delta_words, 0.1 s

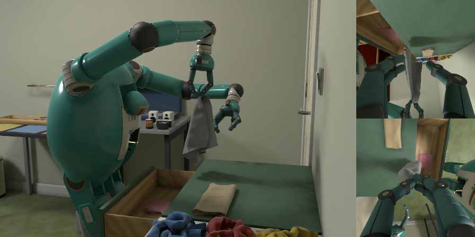R 75 164 1452, -12 98 -13, -98 -10 17, 0, tips 0 -9 146, 12 3 148, -12 4 146. L 192 330 1632, -31 58 -75, 88 -12 -45, 43, tips 0 31 145, 12 -29 147, -12 -29 146. Base. Camera 1299, 0 17 98, 100 1 0

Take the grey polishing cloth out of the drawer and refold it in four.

R left 1 tipnear 2 ccw 8 tipleft 1t500514493i500487494m500491496 L down 6 near 1 tipnear 1 tipleft 1t500500500i500500500m500500500 B500500500
